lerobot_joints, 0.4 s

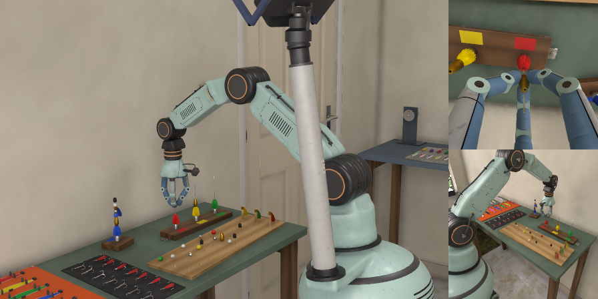R joints 0 39 75 0 58 -67, 582 -2 113, -1 0 -100, 40 91 0, 10, tips 0 -12 147, 11 7 147, -12 7 146. Torso joints 265. Base. Camera -676 1250 679, 62 -75 -22, -77 -63 -2
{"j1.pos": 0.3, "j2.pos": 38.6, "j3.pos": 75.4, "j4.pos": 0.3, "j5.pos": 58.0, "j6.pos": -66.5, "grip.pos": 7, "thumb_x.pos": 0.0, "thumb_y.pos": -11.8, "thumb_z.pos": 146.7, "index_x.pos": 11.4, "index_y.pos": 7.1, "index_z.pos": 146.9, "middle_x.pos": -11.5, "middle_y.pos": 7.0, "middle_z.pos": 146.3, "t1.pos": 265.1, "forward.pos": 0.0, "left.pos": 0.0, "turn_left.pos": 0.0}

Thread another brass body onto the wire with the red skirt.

{"j1.pos": 0.3, "j2.pos": 40.5, "j3.pos": 76.2, "j4.pos": 0.3, "j5.pos": 55.1, "j6.pos": -66.6, "grip.pos": 0, "thumb_x.pos": 0.0, "thumb_y.pos": -9.8, "thumb_z.pos": 145.7, "index_x.pos": 9.4, "index_y.pos": 5.1, "index_z.pos": 145.9, "middle_x.pos": -9.5, "middle_y.pos": 6.0, "middle_z.pos": 145.3, "t1.pos": 265.1, "forward.pos": -0.1, "left.pos": 0.0, "turn_left.pos": 0.0}
